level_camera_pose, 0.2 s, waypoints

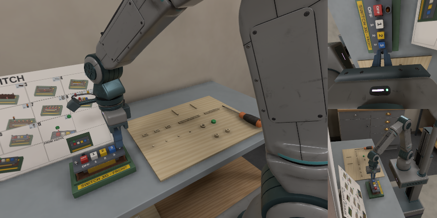R -149 337 403, -1 100 -3, -48 2 88, 8. Camera 1270, -2 49 87, 100 4 0
R463584351499600497452502588008

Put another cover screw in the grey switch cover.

R463586351499600497452502588000
